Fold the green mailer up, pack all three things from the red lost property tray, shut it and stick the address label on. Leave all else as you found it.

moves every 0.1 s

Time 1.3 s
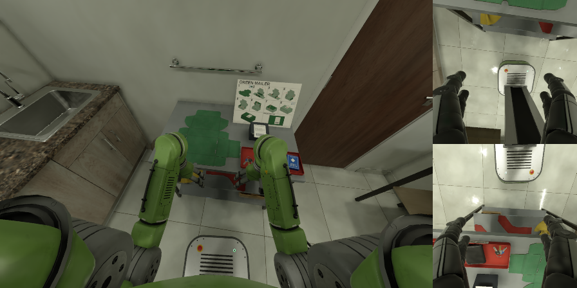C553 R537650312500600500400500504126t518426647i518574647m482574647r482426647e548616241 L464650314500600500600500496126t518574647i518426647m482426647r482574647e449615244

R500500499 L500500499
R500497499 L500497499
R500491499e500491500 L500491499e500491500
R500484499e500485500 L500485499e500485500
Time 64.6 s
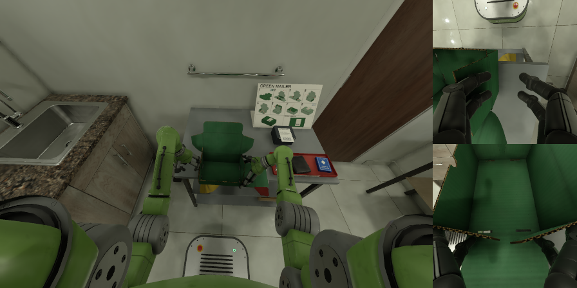C553 R532687345434575504506500600126t518404634i518597633m482559645r482439644e555619270 L463665341518598506402517507046t518531647i518469647m482469646r482532647e450621262

Rm500497504r500507505 Li500499500
hold
hold
Rm500501499r500502500
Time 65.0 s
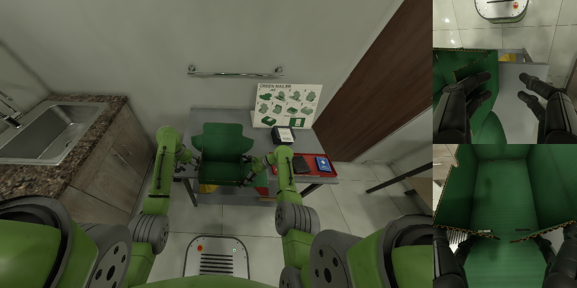C553 R532687345434575504506500600126t518407635i518595635m482558648r482439647e555619271 L463665341518598506402517507046t518531647i518469647m482469646r482532647e450621263

Rm500503498r500502499
Rm500504497r500501498
Rt500509506i500494505m500504497r500502498
Rt501523513i500488508m500504498r500504499 Li500499500
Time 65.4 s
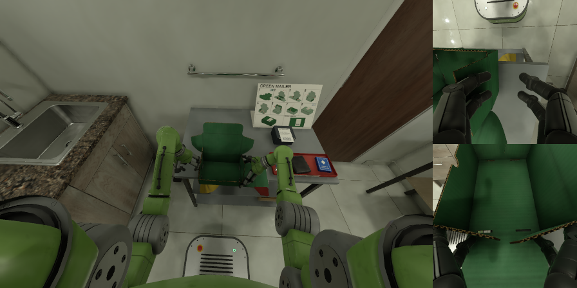C553 R532687345434575504506500600126t518407635i518596634m482559645r482439645e555619271 L463665341518598506402517507046t518531647i518469647m482469646r482532647e450621262

Rt501525513m500504500r500506501
Rm500499503r500507504
Rm500493504r500507504
Ri500492505m500493504r500507504 Li500498499
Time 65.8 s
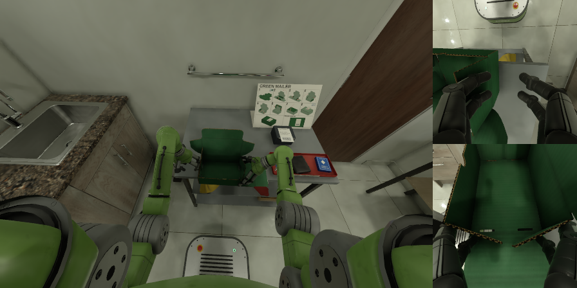C553 R532687344434575504506500600126t518420644i518589639m482563646r482443646e555619271 L463665341518598506402517507046t518531647i518469647m482469646r482532647e450621263

Ri500492505m500491504r500506504
Li500498500
hold
R496510500
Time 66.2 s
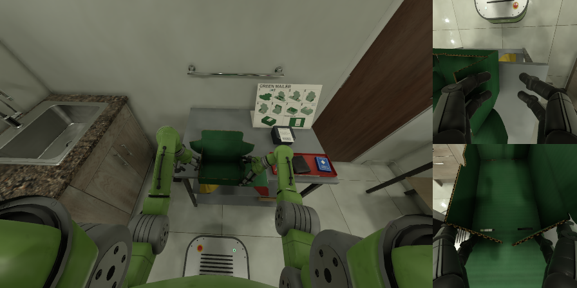C553 R533687345435576504506500600126t518420644i518588640m482562648r482443648e555618271 L463665341518598506402517507046t518531647i518469646m482469646r482532647e450621263

hold
hold
L510500501499499500500
L520499501
L525503501499499498500i500498501
